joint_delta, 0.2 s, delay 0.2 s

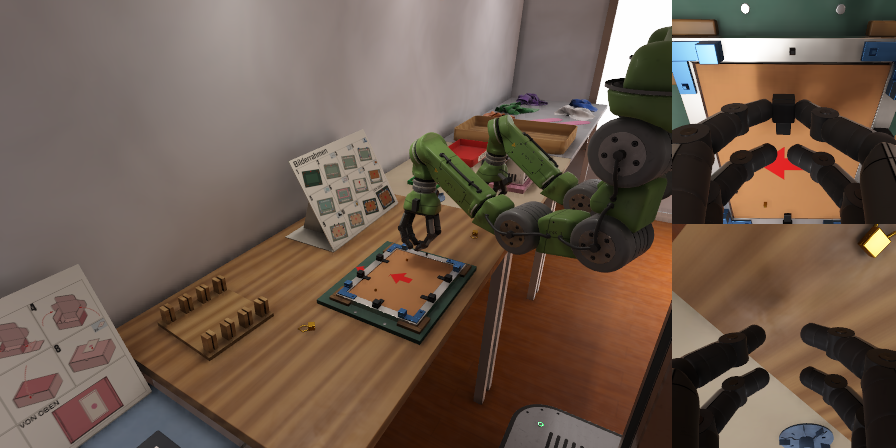R joints 14 -18 58 83 109 155 45, 461 -316 73, 12 -11 -99, 61 79 -1, 24, tips 18 -20 147, 18 20 147, -18 20 146, -18 -20 146. L joints -20 1 62 53 98 164 121, 515 73 85, 0 13 -99, -100 1 0, 13, tips 19 14 147, 18 -15 147, -18 -13 146, -18 11 145. Torso joints 680. Base. Camera 73 1042 668, 53 -72 -44, -81 -58 -3

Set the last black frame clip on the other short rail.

R500500500500500500500499t500499500i500501500m500500500r500500500 L463523429546514494552487t500498499i500503499m500500500r500501501 B500500500
